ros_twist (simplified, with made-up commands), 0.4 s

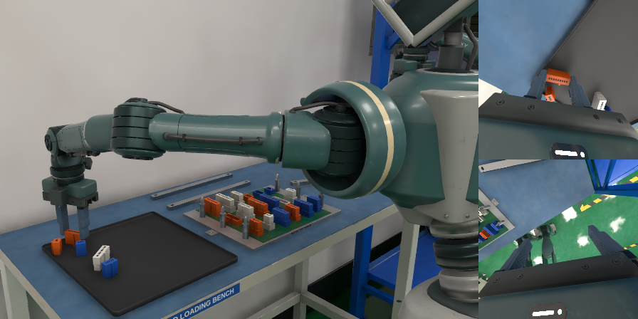R 362 -357 272, 0 0 -100, -12 -99 0, 110. L 534 528 37, 1 -1 -100, -80 -59 0, 43. Base. Camera -439 720 483, 81 -52 -29, -54 -84 1

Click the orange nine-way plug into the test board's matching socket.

right_twist: {linear: {x: 0.000, y: 0.000, z: 0.000}, angular: {x: 0.00, y: 0.00, z: 0.00}}
right_gripper: {position: 0.110}
left_twist: {linear: {x: -0.002, y: -0.003, z: 0.058}, angular: {x: 0.00, y: 0.00, z: 0.01}}
left_gripper: {position: 0.033}
cmd_vel: {linear: {x: 0.000, y: 0.000}, angular: {z: 0.000}}
